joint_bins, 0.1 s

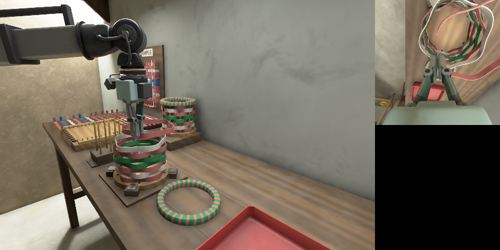R joints 39 95 121 121 0 -95 -146, 594 -440 168, 0 0 -100, 96 30 0, 2. Torso joints 649. Base. Camera 364 -893 327, 65 71 -28, 74 -67 0

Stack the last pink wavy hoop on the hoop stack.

129 128 127 127 128 128 126 0 128 128 128 128
